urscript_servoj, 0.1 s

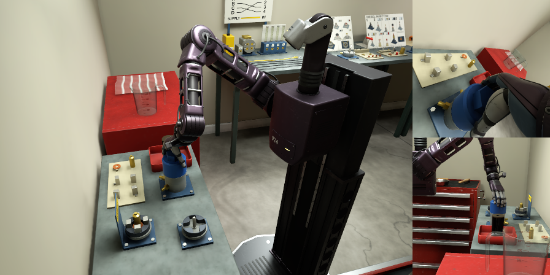R joints 133 16 -145 117 101 -75 157, 437 -164 124, 1 0 -100, 18 -98 0, 73, tips 0 -4 103, 23 81 105, 6 83 105, -10 79 102, -23 76 91. Torso joints 644. Base. Camera 689 589 703, -38 -76 -53, -89 45 0
servoj([2.3257, 0.2777, -2.5284, 2.0493, 1.7656, -1.3173, 2.7422])
rq_move(23)
set_thumb([0.000, -0.004, 0.103])
set_index([0.023, 0.081, 0.105])
set_middle([0.006, 0.083, 0.105])
set_ring([-0.010, 0.079, 0.102])
set_little([-0.023, 0.076, 0.091])
set_torso([0.644])
set_base([0.000, 0.000, 0.0000])

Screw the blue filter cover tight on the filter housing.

servoj([2.3202, 0.2794, -2.5276, 2.0359, 1.7932, -1.3255, 2.7483])
rq_move(71)
set_thumb([0.028, 0.040, 0.102])
set_index([0.016, 0.052, 0.104])
set_middle([0.002, 0.066, 0.104])
set_ring([-0.011, 0.071, 0.103])
set_little([-0.023, 0.076, 0.092])
set_base([0.000, 0.000, -0.0002])
